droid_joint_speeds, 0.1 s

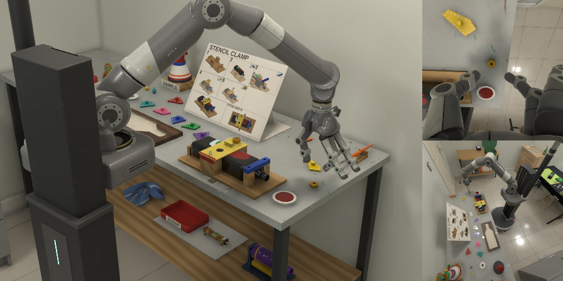R joints 33 44 -9 85 -8 60 36, 547 -398 99, 0 0 -100, -13 -99 0, 52, tips 0 -39 176, 30 122 159, 0 36 178, -30 120 161. Torso joints 754. Base. Camera -866 -1134 950, 69 57 -45, 63 -77 -1

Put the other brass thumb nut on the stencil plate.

[-0.01, 0.10, 0.01, -0.03, 0.04, -0.08, 0.03, 0.66, 0.000, 0.000, 0.000, 0.000, 0.000, 0.000, 0.000, 0.000, 0.000, 0.000, 0.000, 0.000, 0.000, 0.000, 0.000, 0.00]
